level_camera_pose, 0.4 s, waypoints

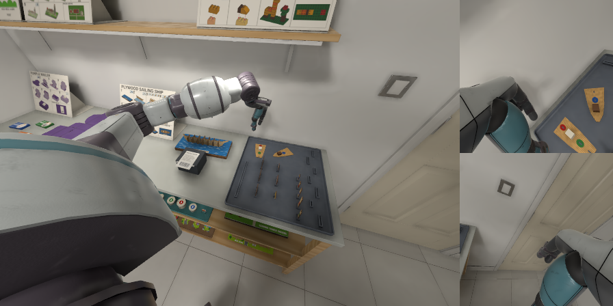R 557 144 94, 0 100 0, 74 0 68, 119, tips 21 -14 152, 30 130 154, 6 130 155. L 144 458 690, -3 100 -3, -57 -4 -82, 26, tips 21 -26 153, 22 -91 154, 9 -54 92. Base. Head 48 44. Camera 640, 0 69 72, 100 0 0
R639536273500600500574500568119t500500500i500500500m500500500 L536614423497600497443496418026t500500500i500500500m500500500 B500500500 E500500

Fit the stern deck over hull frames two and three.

L546642422500600502480502402026
